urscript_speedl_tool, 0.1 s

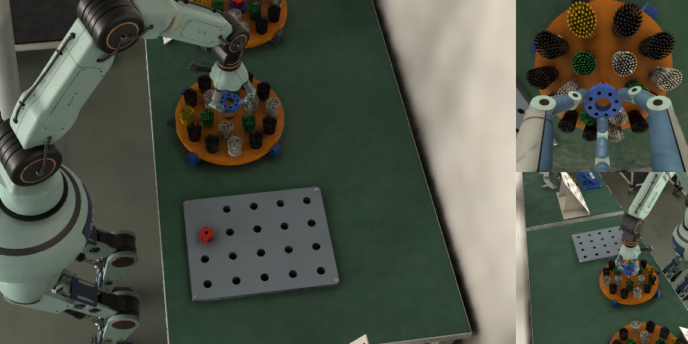R -35 1532 1177, 0 100 0, 60 0 80, 49, tips 0 -31 145, 29 17 146, -28 17 146. Base. Camera 1649, 2 85 53, 100 -3 0

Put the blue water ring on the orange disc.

speedl(in_tool([0.001, 0.003, 0.010, 0.00, 0.00, 0.00]), a=5)
rq_move(194)
set_thumb([0.000, 0.000, 0.000])
set_index([0.000, 0.000, 0.000])
set_middle([0.000, 0.000, 0.000])
set_base([0.000, 0.000, 0.00])
